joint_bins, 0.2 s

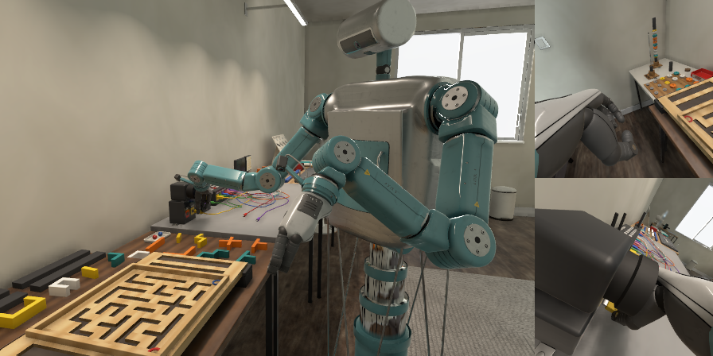R joints 32 20 40 66 -43 -88 98, 357 -680 47, 16 -22 -96, -76 -65 2, 10, tips 15 32 125, 21 60 126, 5 55 125. L joints 30 20 -20 116 0 -98 77, 540 238 190, 32 -27 -91, -65 -76 0, 10, tips 17 -29 106, 17 -65 108, 7 -44 74. Torso joints 351. Base. Camera 810 702 436, -48 -86 -18, -87 49 0

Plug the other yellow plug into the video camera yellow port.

129 129 128 126 128 129 129 0 128 128 128 128 128 128 128 128 128 128 128 128 128 128 128 128 25 128 128 128 128 128 128 128 128 128 128 128 128 128
